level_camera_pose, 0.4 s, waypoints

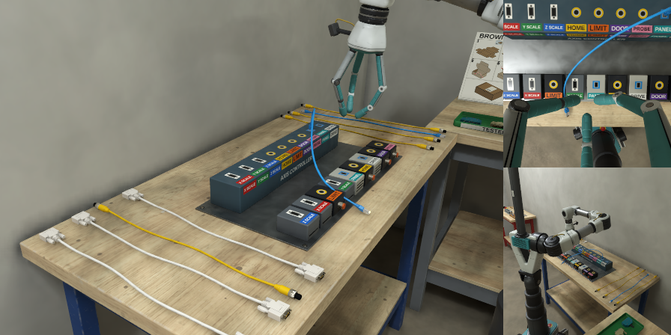R 231 312 1011, -11 99 9, 90 6 44, 23, tips 0 -18 199, 16 9 199, -16 9 199. Base. Camera 532, 0 41 91, 100 0 0
R558578503489599509590506544023t500500500i500500500m500500500 B500500500

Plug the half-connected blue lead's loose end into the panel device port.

R558580493480598503555509583024
